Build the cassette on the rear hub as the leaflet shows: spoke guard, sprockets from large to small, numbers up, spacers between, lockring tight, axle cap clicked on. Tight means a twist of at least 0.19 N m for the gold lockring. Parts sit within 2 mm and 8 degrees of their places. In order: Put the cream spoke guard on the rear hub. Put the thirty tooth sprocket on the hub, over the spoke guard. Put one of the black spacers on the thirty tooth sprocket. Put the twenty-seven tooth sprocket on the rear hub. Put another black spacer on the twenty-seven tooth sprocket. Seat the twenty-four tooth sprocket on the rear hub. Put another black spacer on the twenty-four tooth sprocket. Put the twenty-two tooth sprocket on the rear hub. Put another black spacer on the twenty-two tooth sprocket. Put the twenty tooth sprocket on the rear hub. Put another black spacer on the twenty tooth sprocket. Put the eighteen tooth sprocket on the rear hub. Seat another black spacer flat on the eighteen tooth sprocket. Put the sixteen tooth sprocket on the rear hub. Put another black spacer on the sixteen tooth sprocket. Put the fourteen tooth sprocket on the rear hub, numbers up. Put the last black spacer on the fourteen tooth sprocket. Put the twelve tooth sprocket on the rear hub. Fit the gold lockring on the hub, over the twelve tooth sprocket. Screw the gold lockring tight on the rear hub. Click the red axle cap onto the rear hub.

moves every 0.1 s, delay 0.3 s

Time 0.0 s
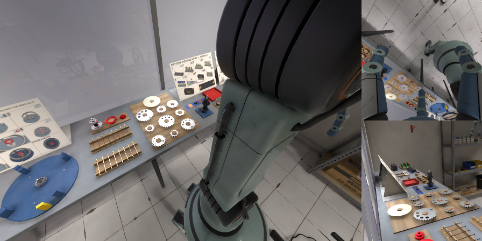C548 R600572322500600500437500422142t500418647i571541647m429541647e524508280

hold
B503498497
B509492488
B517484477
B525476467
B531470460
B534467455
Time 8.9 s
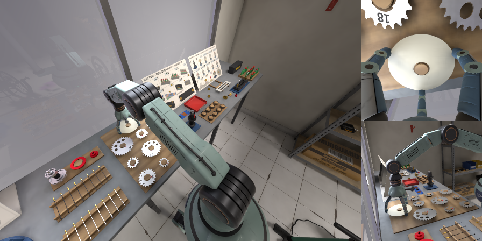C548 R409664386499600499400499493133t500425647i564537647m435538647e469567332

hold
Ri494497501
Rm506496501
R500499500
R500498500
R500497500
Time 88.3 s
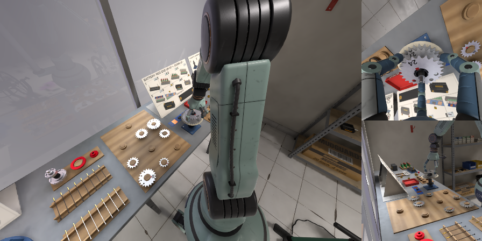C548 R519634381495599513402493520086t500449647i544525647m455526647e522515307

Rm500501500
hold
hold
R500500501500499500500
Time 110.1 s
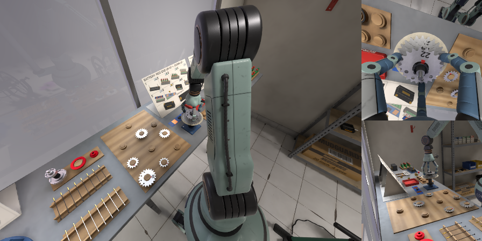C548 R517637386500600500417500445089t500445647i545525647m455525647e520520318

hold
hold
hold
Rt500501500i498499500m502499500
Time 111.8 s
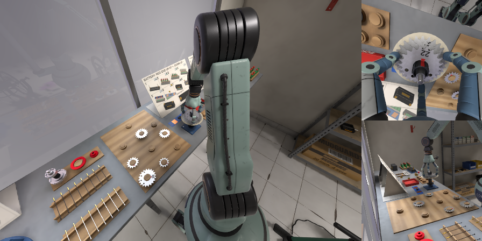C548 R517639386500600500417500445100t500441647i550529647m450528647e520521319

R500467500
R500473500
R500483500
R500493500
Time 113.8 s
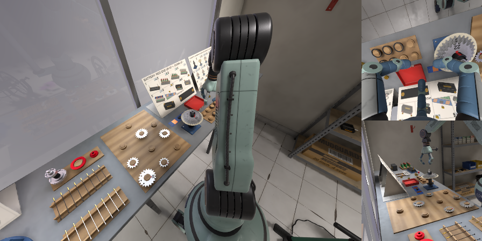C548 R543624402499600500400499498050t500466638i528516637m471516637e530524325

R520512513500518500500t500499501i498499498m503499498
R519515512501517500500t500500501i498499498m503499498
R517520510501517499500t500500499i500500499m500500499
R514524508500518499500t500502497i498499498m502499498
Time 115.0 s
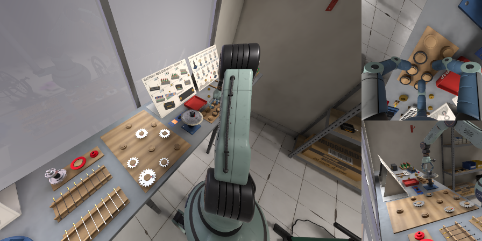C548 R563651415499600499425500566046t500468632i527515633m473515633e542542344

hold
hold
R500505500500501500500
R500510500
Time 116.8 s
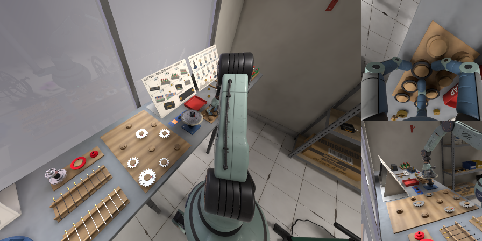C548 R564665415500600500426500567040t500471632i524514633m476514633e543549349

hold
hold
hold
R500500500
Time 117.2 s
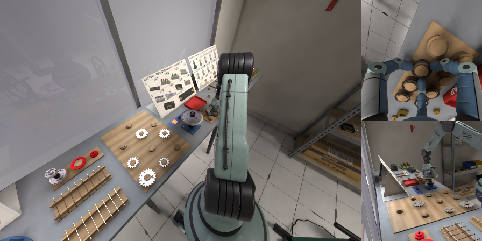C548 R564665415500600501426500567038t500472633i523514633m478513633e543549349

R500498500
R500496501
R500494500
R500487500
R499477499
R497464498
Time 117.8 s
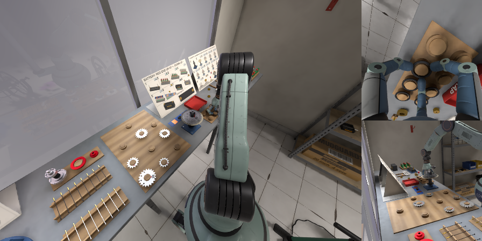C548 R564664415500600501426500567038t500472633i523514633m478513633e543548349

R494454496
R491449494
R487451492
R478456487
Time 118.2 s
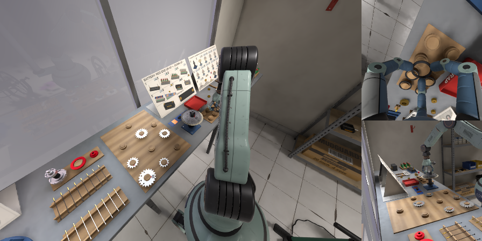C548 R562649414500600501426500567038t500472633i523514633m478513633e541540343

R470465482
R462476477
R457485474
R455492473
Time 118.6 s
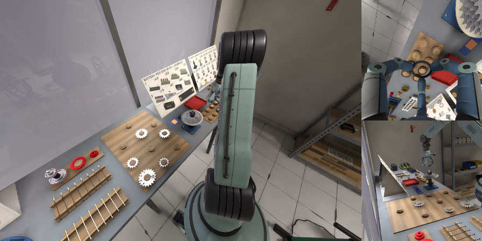C548 R553630409501600501426500567038t500472633i523514633m478513633e535529332

R455498472499500501500
R455501472
R457503474
R465508479
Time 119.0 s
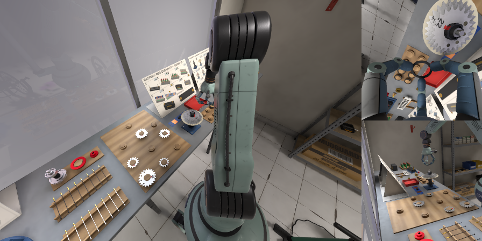C548 R536626399501600501426500567038t500472633i523514633m477513633e528522323

R476514486
R487519492
R496520497
R500513500
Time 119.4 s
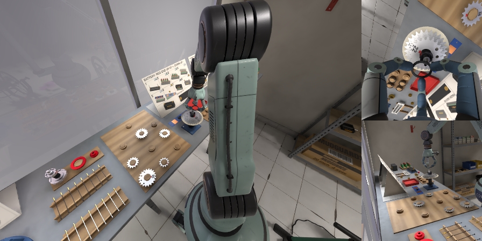C548 R520628388500600501426500567038t500472633i523514633m477513633e522518315

hold
hold
hold
hold
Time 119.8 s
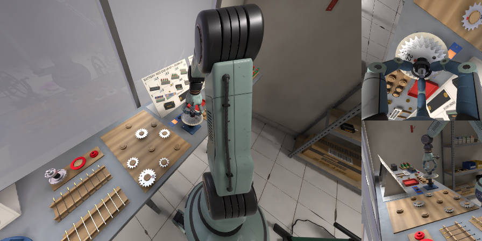C548 R518635387500600500426500567038t500472633i523514633m477513633e520520317

R499501500
R499502500
R500504500
R500505500
R500505500
R500505500
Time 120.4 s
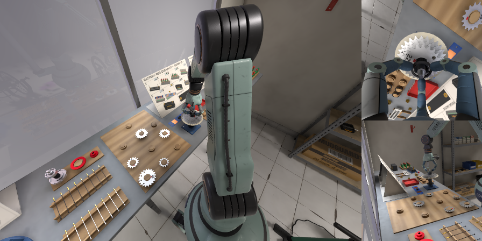C548 R518635387500600500426500567038t500472633i523514633m477513633e520520317

R500505500
R500505500
R500505500
R500505500
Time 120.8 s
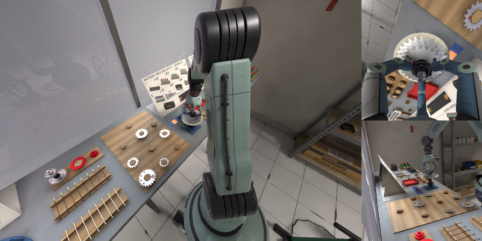C548 R518638387500600500426500567038t500472633i523514633m477513633e520520319

R500505500
R500504500
hold
R500501500
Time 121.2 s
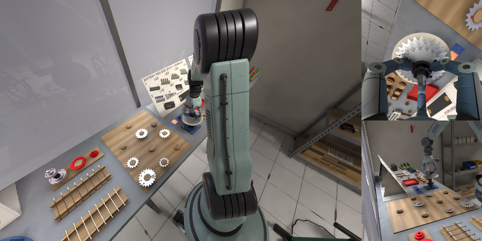C548 R518640387500600500426500567038t500472633i523514633m477513633e520521320

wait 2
Rt500502499i499499500m501499500
Rt500501500i499500500m501500500
Rt500498500i502501500m498501500
Rt500495500i504502500m496502500
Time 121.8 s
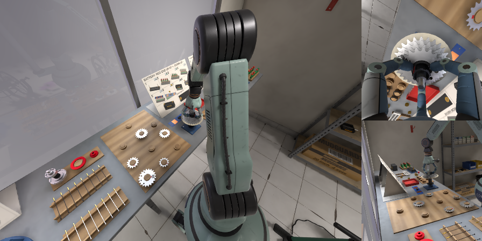C548 R518641387500600500426500567038t500472633i523514633m477513633e520522320

Rm495503500
Rt500498500
hold
hold
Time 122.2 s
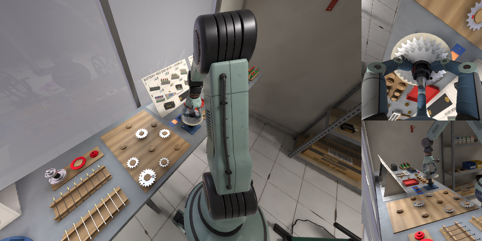C548 R518641387500600500426500567041t500471633i524514633m476514633e520522320

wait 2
R500497500
R500491500
R500480500
R500468499
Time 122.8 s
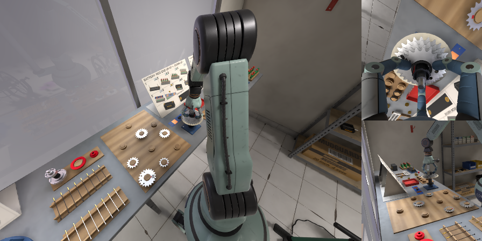C548 R518641387500600500426500567047t500469633i527516633m472516633e520522320

R500464500
R500469500
R500481500
hold
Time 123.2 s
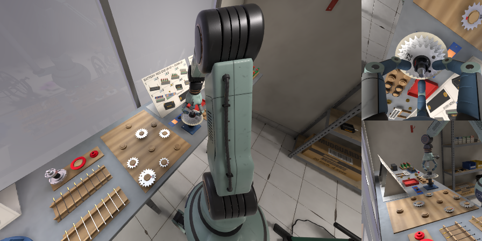C548 R518630387500600501426500567047t500469633i527516633m472516633e521518314

R500499500
hold
hold
R494500491500498500500t500497506i511506514m490506514
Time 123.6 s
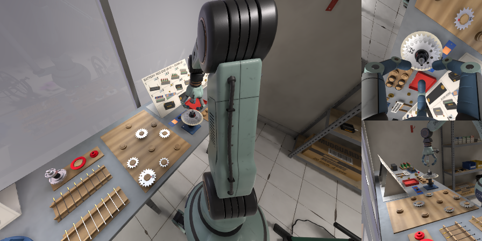C548 R518623387500600500426500567047t500469633i527516633m472516633e521517311

R486500481500496500500t500481513i517510512m484509512
R477499469500492500500t500477512
R472500460500488500500i511507503m489507503
R470500455500485500500
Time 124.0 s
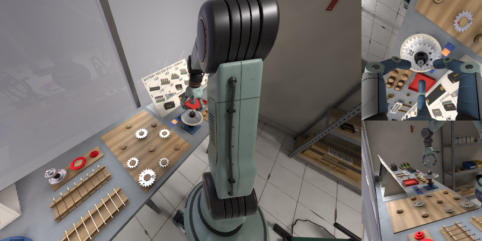C548 R516623384500600500425500566057t500467636i533519641m467519641e520516310

R469500455499483500500i504502501
R469500456499483500500
R469500456499482501500m499500500
R468501455499481501500
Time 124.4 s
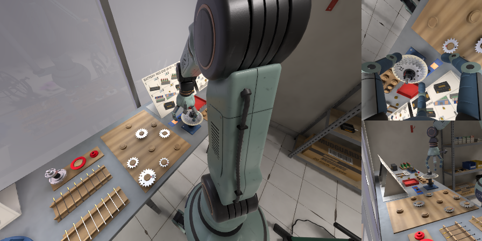C548 R504623367500600501414500550092t500445647i546527646m454527646e519512298

R469502456499481501500
R470505457499481501500
R470509459499481500500
R470513459499481500500
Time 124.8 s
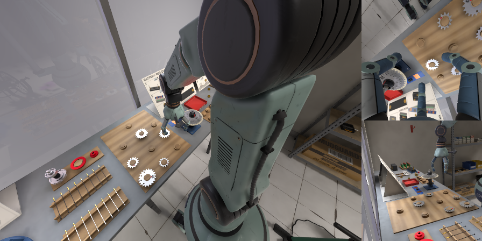C548 R490624348500600501403500525093t500445646i547527647m453527646e520509286

R470517458499481501500
R471523460499482501500
R472527462499483501500
R473531464499483501500
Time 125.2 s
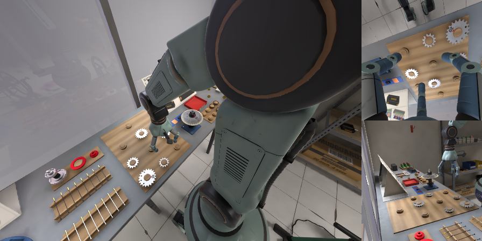C548 R477628329501600501400501497093t500445646i547527647m453527646e522508281

R475534465499485501500
R476537467499488501500
R479536470499492501500
R485532480499496501500
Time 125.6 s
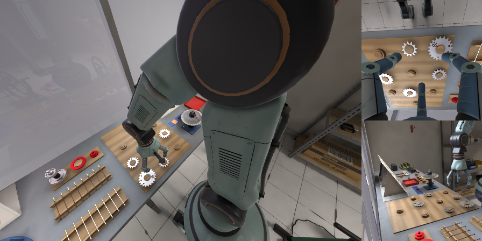C548 R465640313500600501404501471093t500445646i547527647m453527646e515509284

R492525490
R497514496
hold
R500501500
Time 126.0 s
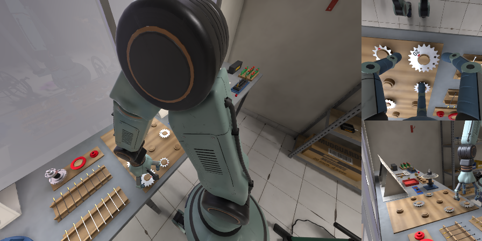C548 R458654302500600500408500461093t500445646i547527647m453527646e499515289

hold
hold
R500507500500499500500
R500514500
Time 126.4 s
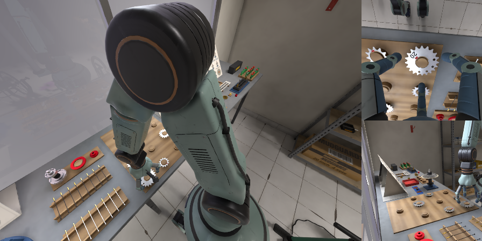C548 R458657301500600500408500462093t500445646i547527647m453527646e496516290

R499516500
R499514500
R500509499
hold
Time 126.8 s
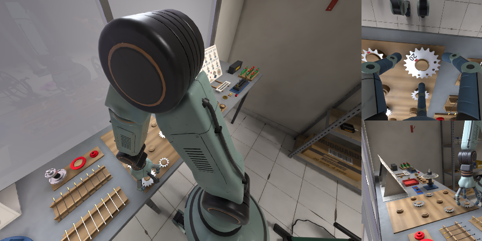C548 R457661301500600500408500461093t500445646i547527647m453527646e493518291

hold
hold
R500499500499500500500
R501499500
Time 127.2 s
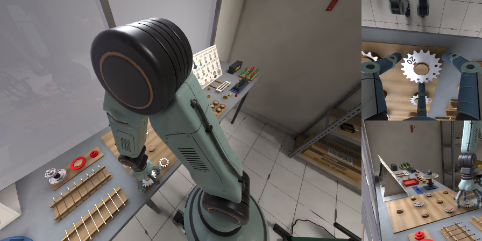C548 R457664301500600500408500461093t500445646i547527647m453527646e489520293

hold
R500500500500501500500
hold
hold
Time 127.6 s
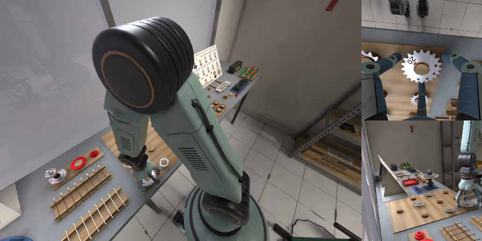C548 R458664301500600499408499461093t500445646i547527647m453527646e489520293

Rt500505500i495497500m505497500
hold
Rt500505500
Rt500505500i496498500m504497500
Rt500505500i496498500m504498500
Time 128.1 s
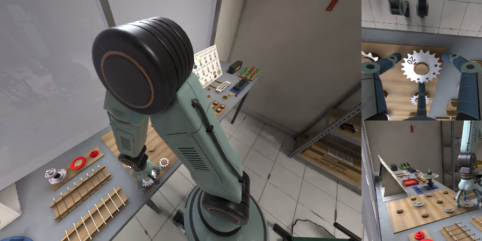C548 R458664301499600499408499462092t500446646i547527647m453527646e489520293

Rt500500501i496498500m501500500
Rt500502500m504498500
Rt500503500i496497500
Ri497498500
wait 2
R500499500i496498500
R500498500m504497500
R500498500
R500498500
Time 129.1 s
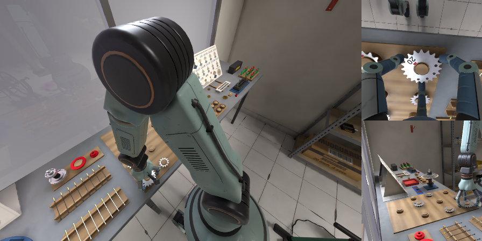C548 R458664301500600499408499462081t500451647i542524647m458524647e489520293

R500497500
R500497500
R500498500
hold
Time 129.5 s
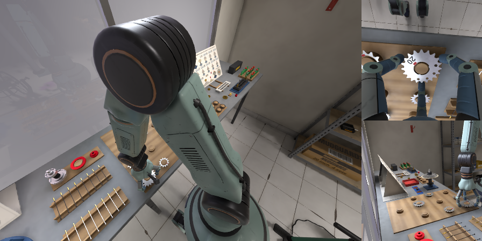C548 R458663301500600499408499462081t500451647i542524647m458524647e490520292

hold
R500489501
R502478503
R508470510500503500500
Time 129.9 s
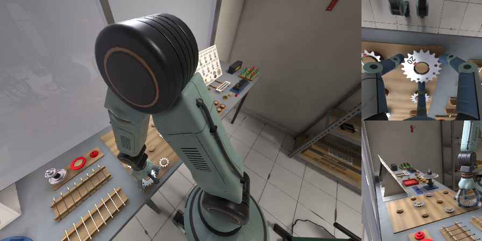C548 R458662301500600499408499462081t500451647i542524647m458524647e491519292

R514466518500506499500
R518464526500508499500
R521465530500510500500
R523465532500511500500
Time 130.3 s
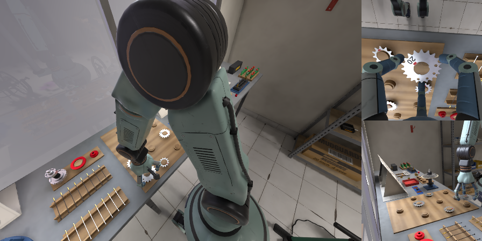C548 R461650306499600499406499466081t500451647i542524647m458524647e503513289

R524467533500512499500
R524470535501512499500
R525474538501513499500
R528479540500513499500
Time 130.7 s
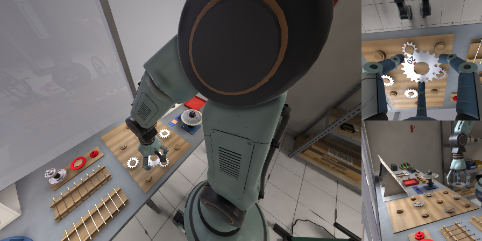C548 R469636317499600499402498479081t500451647i542524647m458524647e515509284

R529484541500513498500
R530488542501514498500
R530492543501514499500
R530496544501513499500
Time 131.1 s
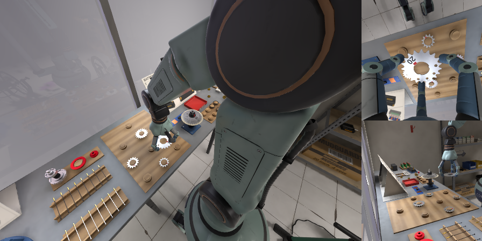C548 R480626334498600499400498498081t500451647i542524647m458524647e522508281

R530498544501513499500
R530500544501513499500
R531501545501513499500i497497499m504498499
R531501545501512499500
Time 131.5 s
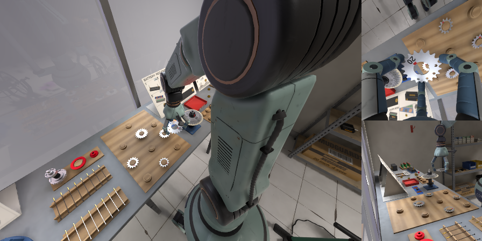C548 R493623352499600499402499517081t500451647i542524647m458524647e520509286

R531501544501511499500
R530503543501510499500
R528506540501509499500
R521512529500506499500
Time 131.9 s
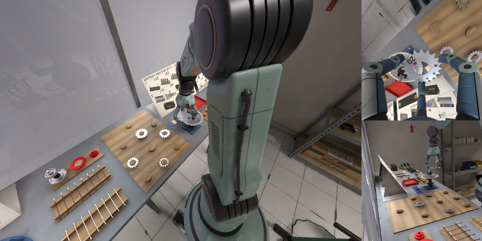C548 R506622371499600499406499535081t500451647i542523646m458524646e519512298

R513519519
R506522509
R501521502
R500513500501500500500
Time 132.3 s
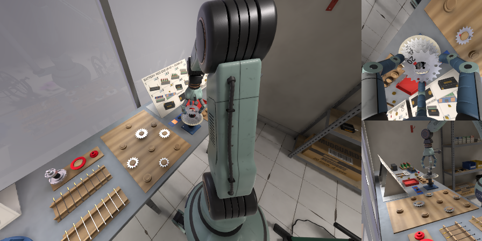C548 R517626385500600499411500545081t500451647i542523646m458524646e520517311

hold
hold
hold
hold
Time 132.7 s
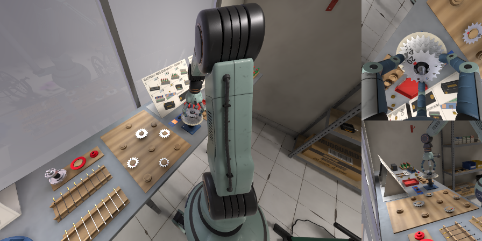C548 R518633387500600500411500545081t500451647i542523646m458524646e520519317

R500501499500501500500i496499500m503498500
R500502499
R499503500
R499504501
R500505500
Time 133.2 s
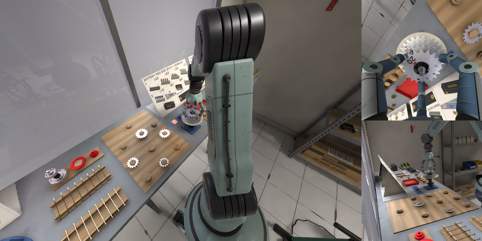C548 R518634387500600500411500546081t500451647i542524646m458524646e520519317

R500505500
R500505500
R500505500
R500505500
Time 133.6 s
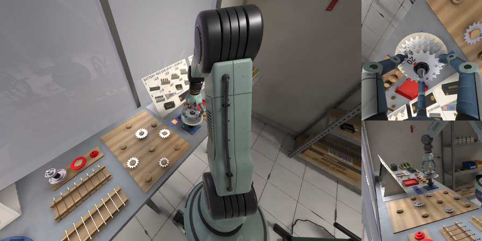C548 R517636387500600500411500546081t500451647i542524646m458524646e520520318

R500503500
R500501500
hold
hold
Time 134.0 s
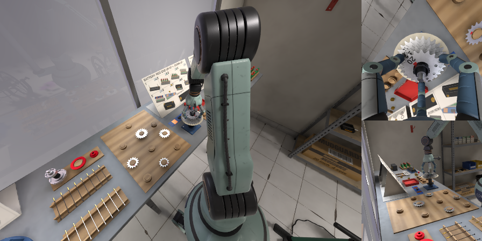C548 R517637387500600500411500546081t500451647i542524646m458524646e520520319

Rt500502500i498499500m502499500
Rt500501500i500500501m500500501
Rt500498500i502501500m498501500
Rt500495500i504502500m496502500
Rt500495500
Ri503502500m497502500
